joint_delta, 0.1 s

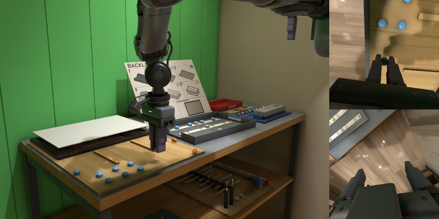R joints 149 20 -114 128 -52 43 -159, 318 -54 369, 0 0 -100, 0 -100 0, 94. L joints 84 105 -111 121 -65 -12 33, 226 511 55, 0 0 -100, 94 35 0, 17. Torso joints 603. Base. Camera -516 736 342, 93 -31 -22, -31 -95 0

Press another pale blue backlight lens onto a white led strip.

L505421523504470504588484 B500500500
